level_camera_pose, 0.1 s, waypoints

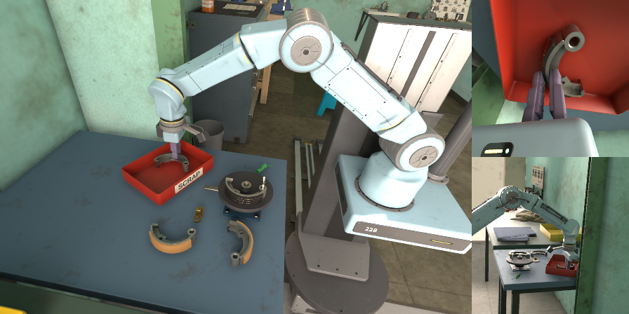R -147 459 607, 0 100 0, -17 0 -99, 8. Camera 1273, 3 61 79, 100 -6 0
R463615402500600500483500401008

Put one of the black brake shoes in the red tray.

R463615402500600499482499402000
